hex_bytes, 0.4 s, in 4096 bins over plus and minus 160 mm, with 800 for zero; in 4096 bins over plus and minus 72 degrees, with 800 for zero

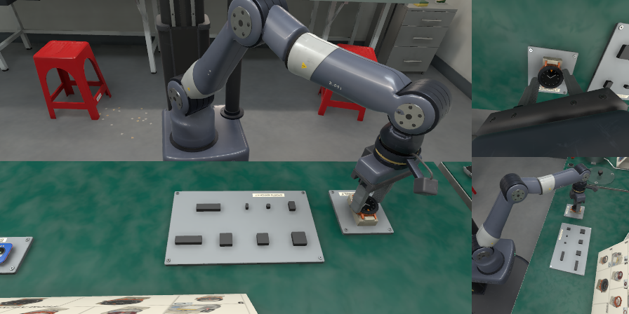R 284 464 382, -1 100 0, -89 0 -45, 50. Camera 513, 3 68 73, 100 -4 0

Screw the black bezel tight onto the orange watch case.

8008008008027FCC18952
